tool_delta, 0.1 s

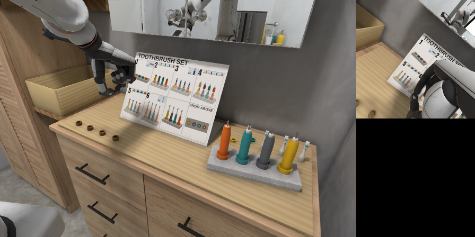R -214 271 658, 1 100 4, 46 -4 89, 5, tips 24 46 155, 25 82 157, 9 62 97, -14 58 86, -31 57 78. Camera 455, 1 49 87, 100 -2 0

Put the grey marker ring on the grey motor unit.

R443506495500499498495t501503499i501497499m500500500r500500500l500500500
